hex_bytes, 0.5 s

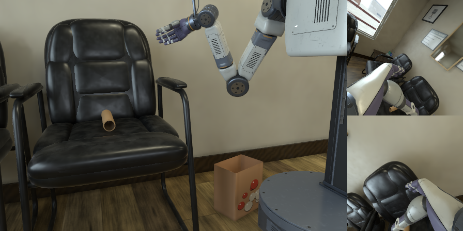R -59 -110 1152, -95 30 -9, -7 7 100, 96, tips 15 -12 123, 21 106 124, 4 106 125, -13 107 122, -28 104 102. L -47 -403 588, -14 22 96, 99 5 13, 96, tips 15 12 123, 21 -106 124, 4 -106 125, -13 -107 122, -28 -104 102. Camera 743, -1 21 98, 100 3 0

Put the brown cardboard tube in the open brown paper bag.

7B763FBEF8F77154D7000800800800800800800800800800800800800800800800800800800800800800000800800800800800800800800800800800800800800800
